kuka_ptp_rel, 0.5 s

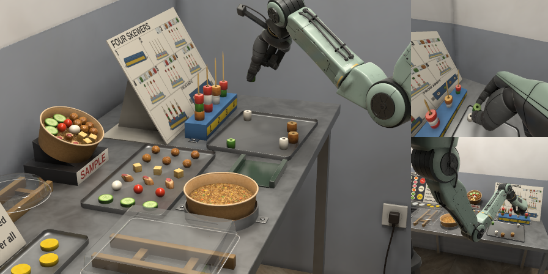R joints -5 24 99 -22 -85 66, 746 1 147, 35 23 -91, 53 -85 -1, 5, tips 20 39 148, 21 72 150, 8 53 80, -13 49 71. Torso joints 636. Base. Camera -542 1154 672, 73 -56 -38, -62 -79 -2

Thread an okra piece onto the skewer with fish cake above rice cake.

PTP_REL {A1 -1.65, A2 12.63, A3 -13.06, A4 -1.01, A5 -0.12, A6 1.45}
GRIP(0.0)
SET_middle({middle_x 0.1, middle_y 1.1, middle_z -2.2})
SET_ring({ring_x 0.0, ring_y 0.9, ring_z -2.0})
